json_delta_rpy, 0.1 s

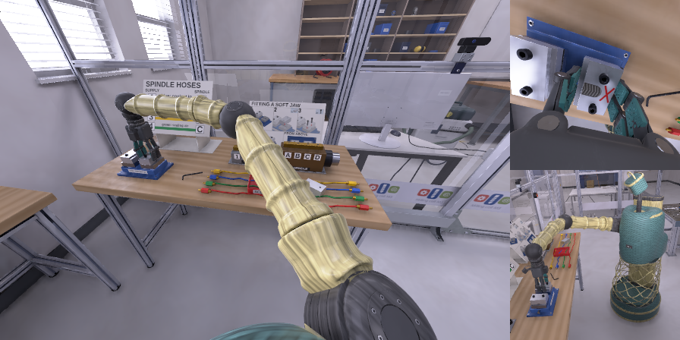R 976 -161 91, 0 0 -100, -78 -63 0, 56. Base. Head -42 34. Camera 117 -60 481, 62 -55 -56, -67 -74 0

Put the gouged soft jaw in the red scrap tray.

{"arm": {"position": {"x": -0.5, "y": 0.8, "z": 3.7}, "grip": 0.41}}
